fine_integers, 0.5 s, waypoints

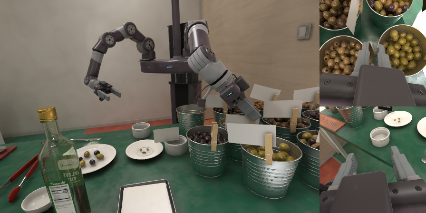R 466 -100 168, 2 94 -34, 100 -3 -1, 68. L 497 604 184, -30 61 -74, 94 32 -11, 17. Camera 1052 690 376, -75 -60 -29, -61 79 -7
46641,-10022,16795,-14891,-14344,-10304,6800,49743,60379,18420,-14610,-19588,-4358,1662

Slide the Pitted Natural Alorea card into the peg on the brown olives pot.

46637,-9990,16796,-14885,-14342,-10313,6800,49695,60392,18439,-14608,-19602,-4418,1475
